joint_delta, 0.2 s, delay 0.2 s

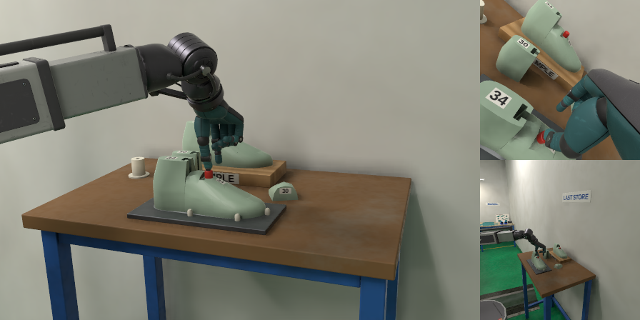R joints 54 98 111 22 -69 -39, 499 -490 102, -1 1 -100, 95 -30 -1, 14, tips 16 25 122, 15 71 123, 6 36 87, -8 31 78, -18 32 70. Torso joints 620. Base. Camera -461 -603 360, 96 6 -26, 6 -100 -3

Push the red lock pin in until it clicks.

R504533501503476505529t498479500i500517500m500500499r500499499l500500501 B500500500
